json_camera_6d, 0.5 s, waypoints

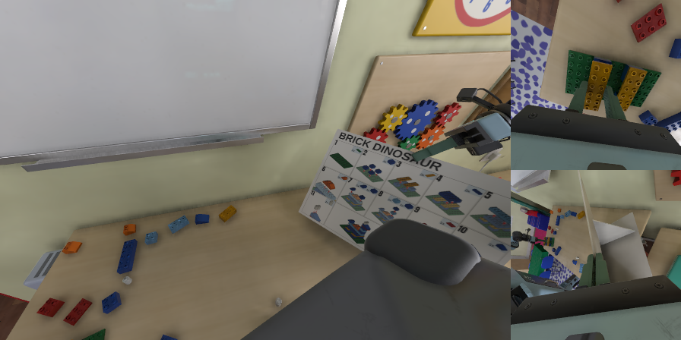R 400 -35 417, -72 46 52, 56 -6 83, 3. L -460 411 305, 0 76 65, 90 -28 33, 31. Base. Camera 564, 0 -76 -65
{"right": {"position": [0.400, -0.035, 0.417], "rotation": [-0.406, -0.888, 0.215, 0.559, -0.055, 0.828], "gripper": 0.003}, "left": {"position": [-0.460, 0.411, 0.305], "rotation": [-0.434, -0.582, 0.687, 0.901, -0.284, 0.329], "gripper": 0.031}, "base": [0.000, 0.000, 0.000]}

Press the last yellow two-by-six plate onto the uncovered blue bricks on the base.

{"right": {"position": [0.400, -0.035, 0.417], "rotation": [-0.408, -0.886, 0.220, 0.558, -0.051, 0.828], "gripper": 0.000}, "left": {"position": [-0.460, 0.415, 0.310], "rotation": [-0.434, -0.582, 0.687, 0.901, -0.284, 0.329], "gripper": 0.000}, "base": [0.000, 0.000, 0.000]}
